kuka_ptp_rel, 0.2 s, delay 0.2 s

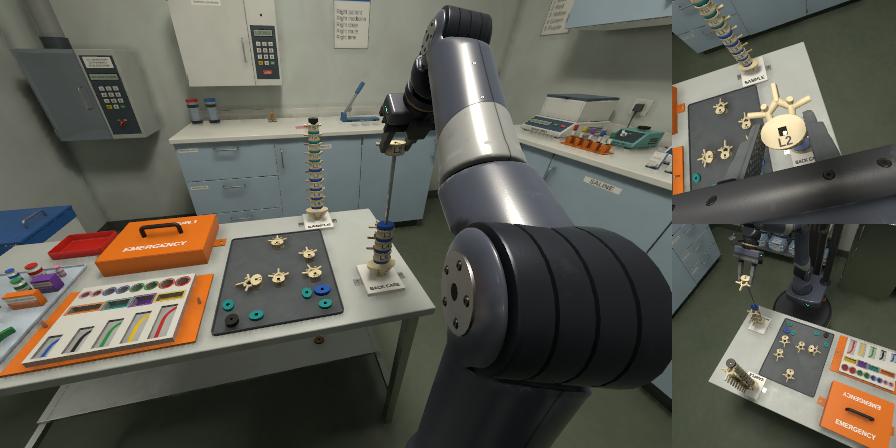R joints 18 14 43 11 84 -15, 544 -110 391, 64 0 -77, 0 -100 0, 43. Torso joints 232. Base. Head -12 32. Camera 28 134 540, 83 -18 -53, -21 -98 0

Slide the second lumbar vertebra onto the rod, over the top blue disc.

PTP_REL {A1 0.08, A2 -2.04, A3 9.62, A4 0.45, A5 -7.41, A6 -1.67}
GRIP(33.2)
